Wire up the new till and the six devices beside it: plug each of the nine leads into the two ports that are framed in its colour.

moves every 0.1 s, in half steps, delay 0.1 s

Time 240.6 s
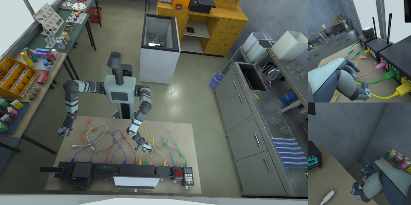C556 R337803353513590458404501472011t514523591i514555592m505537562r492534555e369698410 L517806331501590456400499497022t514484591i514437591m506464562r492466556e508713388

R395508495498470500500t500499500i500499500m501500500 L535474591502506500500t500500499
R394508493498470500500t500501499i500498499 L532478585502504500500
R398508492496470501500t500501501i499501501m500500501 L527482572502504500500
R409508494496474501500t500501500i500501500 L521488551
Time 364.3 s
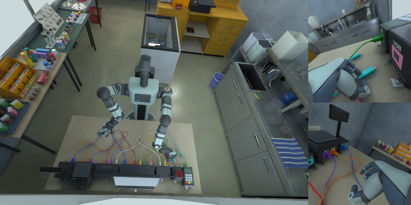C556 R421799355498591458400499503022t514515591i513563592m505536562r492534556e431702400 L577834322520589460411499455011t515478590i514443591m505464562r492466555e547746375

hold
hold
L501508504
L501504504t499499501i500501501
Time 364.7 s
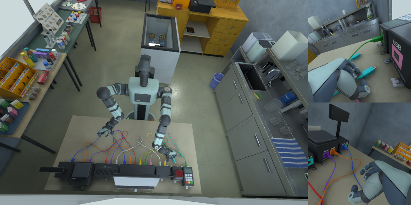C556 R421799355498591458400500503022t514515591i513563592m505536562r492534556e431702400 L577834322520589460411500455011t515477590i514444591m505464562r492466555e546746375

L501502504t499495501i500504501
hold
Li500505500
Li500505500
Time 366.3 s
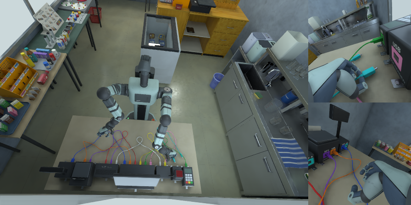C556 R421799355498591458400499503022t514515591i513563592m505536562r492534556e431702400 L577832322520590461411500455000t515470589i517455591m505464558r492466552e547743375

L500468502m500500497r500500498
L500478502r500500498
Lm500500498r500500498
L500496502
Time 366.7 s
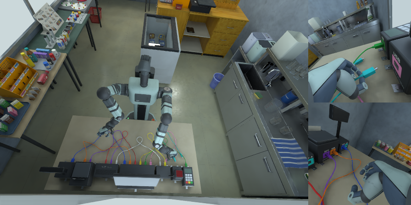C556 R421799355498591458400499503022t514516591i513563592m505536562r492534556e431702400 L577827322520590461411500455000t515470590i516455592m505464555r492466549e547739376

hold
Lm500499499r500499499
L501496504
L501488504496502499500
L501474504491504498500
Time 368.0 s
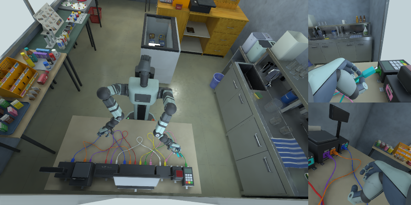C556 R421799355498591458400499503022t514515591i513563592m505536562r492534556e431702400 L578796324523570433406499466000t515470590i516455592m505463554r492465548e551713386

L504406511466512493500
L504406511462512494500e494452542
L506406511462512494500e477454546
L506406511462512496500e479460545
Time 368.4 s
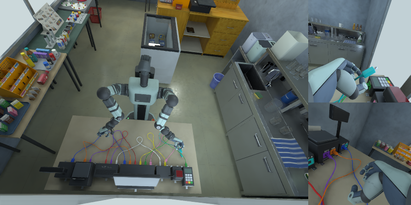C556 R421799355498591458400499503022t514515591i513563592m505536562r492534556e431702400 L579771325519545413403497477000t515470590i516455592m505463554r492465548e549698398

L504406511462512496500e492466542
L506406511462512494500
L508408509462512494500t501495498r499499499
L508408509462512496500
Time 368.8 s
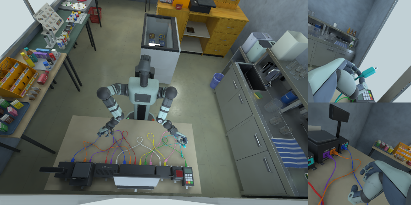C556 R421799355498591458400499503022t514515591i513563592m505536562r492534556e431702400 L580752327512521403401496486000t515470590i516455592m505463554r492465548e549692406

L506408509462512496500m500500499
L506408509462512496500
L506416507464510495500t500496499e482490520
L506430507471508496500e474496514
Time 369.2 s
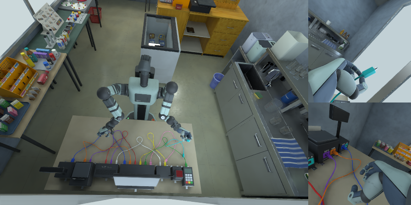C556 R421799355498591458400499503022t514515591i513563592m505536562r492534556e431702400 L581728328502488401400498498000t515470590i516455592m505463553r491464547e548687414

L503448505479506496500e488498509
L503468504487504499500
L503486504494502499500
hold
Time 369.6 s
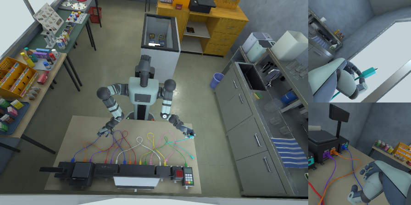C556 R421799355498591458400499503022t514515591i513563592m505536562r492534556e431702400 L582718329498475403400500503000t514470590i516455592m505463553r491464547e546686416

hold
hold
hold
hold
B500498500
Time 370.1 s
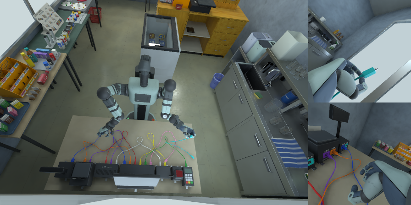C556 R421799355498591458400499503022t514515591i513563592m505536562r492534556e431702400 L582718329497474403400500503000t514470590i516455592m505463553r491464547e546687416

B500493499
B499485498
B499477497
B499470496
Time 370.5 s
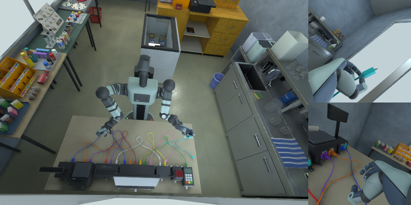C556 R417799356497591458400499504022t514515591i513563592m505536562r492534556e428702401 L578719329497474403400500503000t514470590i516455592m505463553r491464547e543687416

B499463495
B498456495
B498451494
B498446493
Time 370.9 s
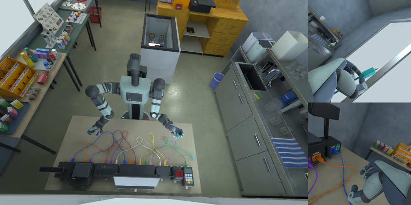C556 R397799358497591458400499505022t514515591i513563592m505536562r492534556e411702403 L558718329496474403400500504000t514470590i516455592m505463553r491464547e526687417

B498442492
B497439492
B497436492
B497435492
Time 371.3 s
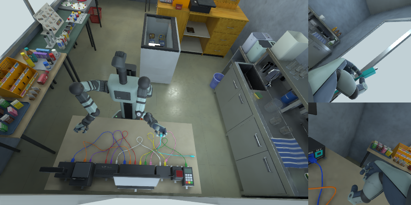C556 R364799363496591458400499508022t514515591i513563592m505536562r492534556e376702408 L524718330493474404400500507000t514470590i516455592m505463553r491464547e492687419

B497434491
B497434491
B498435492
B498437492
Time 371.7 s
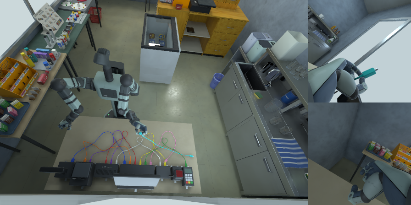C556 R336799369495591458401499510022t514515591i513563592m505536562r492534556e353702412 L494718331491474404400500510000t514470590i516455592m505463553r491464547e469687420

B497439492
B497443493
B498448493
B498454494
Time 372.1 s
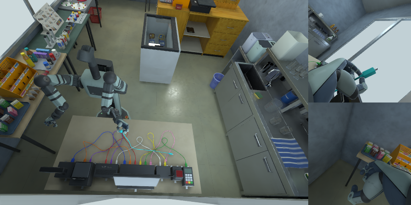C556 R304799376494591458401500513022t514515591i513563592m505536562r492534556e318702419 L461718334488474404401500512000t514470590i516455592m505463553r491464547e435687424

B498460495
B499466496
B499473496
B499480497
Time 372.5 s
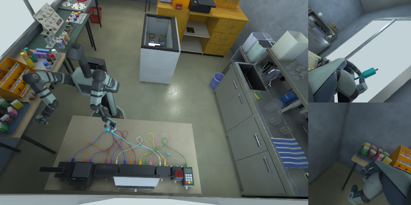C556 R287799379494591459401500514022t514515591i513563592m505536562r492534556e302702423 L444718335487474404401500513000t514470590i516455592m505463553r491464547e419687426

B500487498
hold
hold
hold
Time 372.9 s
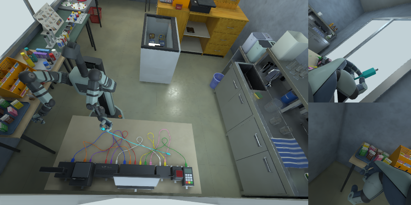C556 R284799380493591459401500515022t514515591i513563592m505536562r492534556e299702424 L440718336487474404401500514000t514470590i516455592m505463553r491464547e415687426

hold
hold
hold
hold
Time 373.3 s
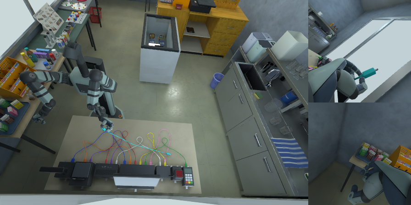C556 R284799380493591459401499515022t514515591i513563592m505536562r492534556e299702424 L441718336487474404401500514000t514470590i516455592m505463553r491464547e415687426

hold
hold
hold
hold
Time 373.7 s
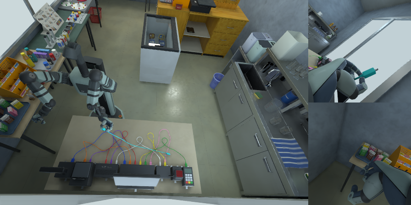C556 R284799380493591459401499515022t514515591i513563592m505536562r492534556e299702424 L441718336487474404401500514000t514470590i516455592m505463553r491464547e415687426

hold
L505488505496498501500
L514474509492496500500
L523456514486494501500
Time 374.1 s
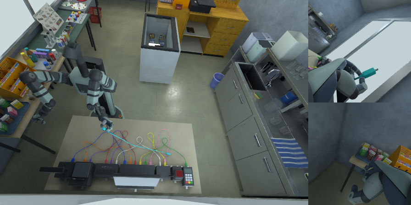C556 R284799380493591459401499515022t514516591i513563592m505536562r492534556e299702424 L442715336488472405401501512000t514470590i516455592m505463553r491464547e415686427

L532438518480492502500
L541422522476490501500
L546412523472488502500e490494520
L546408525470488502500e487496517
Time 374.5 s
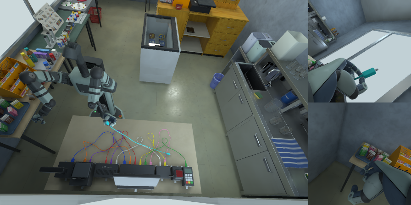C556 R284799380493591459401499515022t514515591i513563592m505536562r492534556e299702424 L451699340495455411400501505000t514470590i516455592m505463553r491464547e416684431

L544404524471488500500e502494512
L546408523472488502500
L546412525474488501500
L541418528478490501500
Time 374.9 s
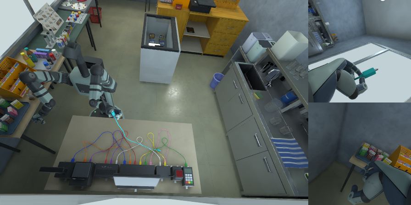C556 R284799380493591459401499515022t514516591i513563592m505536562r492534556e299702424 L461678346503437422400501496000t514470590i516455592m505463553r491464547e418683435

L537422531482492500500
L531430532485494499500e502494520
L526436536490494500500e467500517
L524438536492494500500e446504513
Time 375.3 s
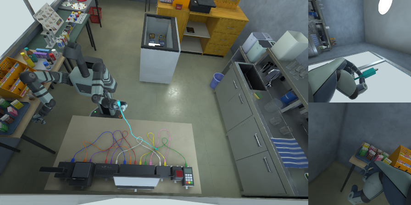C556 R284799380493591459401499515022t514515591i513563592m505536562r492534556e299702424 L468662353507429430400500490000t514470590i516455592m505463553r491464547e417682440

L522438536492494500500e451506508
L522438536492494500500e464506505
L524438536492494500500e476506505
L528438535492494500500e486504503
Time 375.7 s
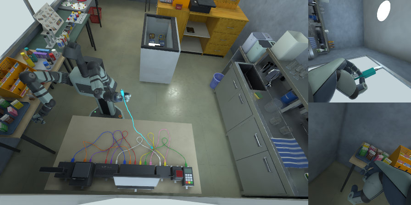C556 R284799380493591459401499515022t514516591i513563592m505536562r492534556e299702424 L473648360509424435401500486000t514470590i516455592m505463553r491464547e408683442

L526438536492496500500e494502501
L526438536492496500500e500500500
L524440536491494498500e504498497
L521446532494494499500e507498496
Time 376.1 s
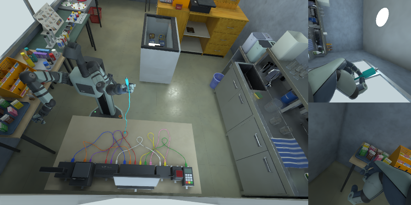C556 R284799380493591459401499515022t514515591i513563592m505536562r492534556e299702424 L478634368510420441402500482000t514470590i516455592m505463553r491464547e408682443

L520456527494496499500t501494498i501506497e509498496
L515466521t501493497e509500496
L509480514498498500500t501494498
L504490507498498500500t501496498i501505497
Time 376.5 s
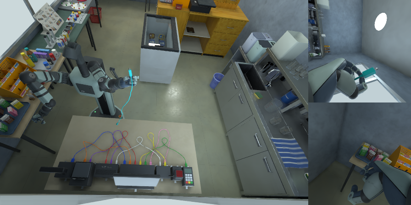C556 R284799380493591459401499515022t514515591i513563592m505536562r492534556e299702424 L481626372511418443402500480000t514470590i516455592m505463553r491464547e409682443

hold
hold
hold
L501498504
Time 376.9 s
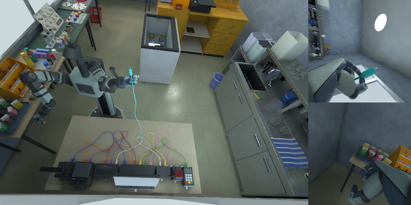C556 R284799380493591459401499515022t514515591i513563592m505536562r492534556e299702424 L481626372512418444402500480000t514470590i516455592m505463553r491464547e410682443

hold
hold
hold
hold
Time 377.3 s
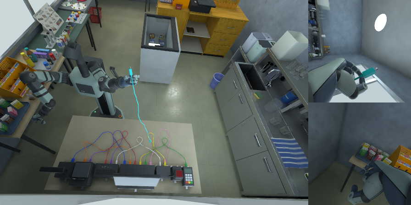C556 R284799380493591459401499515022t514515591i513563592m505536562r492534556e299702424 L482626372512418444402500480000t514470590i516455592m505463553r491464547e410682443

hold
hold
hold
hold
